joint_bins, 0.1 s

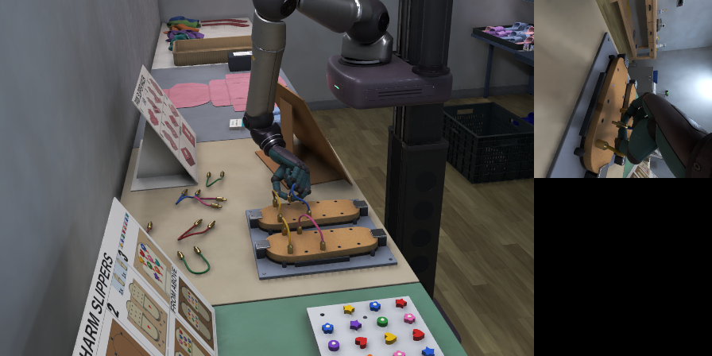R joints -39 74 -25 115 -82 -78 -61, 309 232 58, 28 61 -74, -91 42 0, 0, tips 17 34 106, 19 54 108, 6 45 63, -10 42 56, -22 42 51. Torso joints 825. Base. Camera 495 1451 689, -10 -90 -42, -99 13 -4

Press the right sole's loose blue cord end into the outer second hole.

128 128 128 127 128 128 128 0 128 128 128 128 128 128 128 128 128 128 128 128 128 128 128 128 128 128 128
